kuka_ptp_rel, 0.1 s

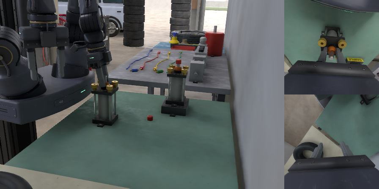R joints -38 -8 -39 120 -27 69 45, 311 -290 275, -1 0 -100, 57 82 0, 60. L joints -64 28 -22 134 -29 29 76, 290 40 160, 21 3 -98, -14 99 0, 29. Torso joints 537. Base. Camera 814 -864 473, -36 88 -33, 92 38 3

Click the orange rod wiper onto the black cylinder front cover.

L: PTP_REL {A1 -0.08, A2 0.05, A3 -0.04, A4 -0.01, A5 -0.02, A6 0.03, A7 0.10}
L: GRIP(39.0)
